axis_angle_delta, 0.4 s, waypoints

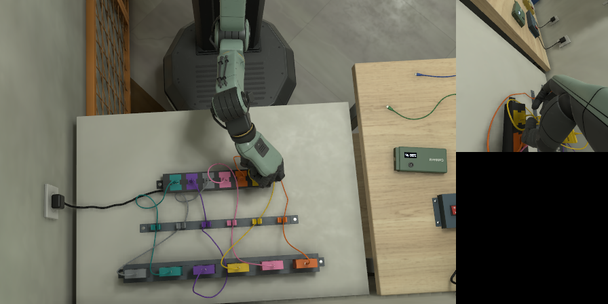R 575 39 916, 35 -18 -92, 59 81 7, 9, tips 22 36 128, 23 77 131, 8 52 89, -14 49 79. Base. Camera 780 -59 2269, -20 1 -98, 6 100 0

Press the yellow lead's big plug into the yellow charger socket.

position: 1.2 0.0 -1.6; rotation: 0.38 -0.25 -0.89 0.3; gripper: 1.0; index: 0.0 0.0 0.0; middle: 0.0 0.0 0.0; ring: 0.0 0.0 0.0
base: 0.0 0.0 0.0
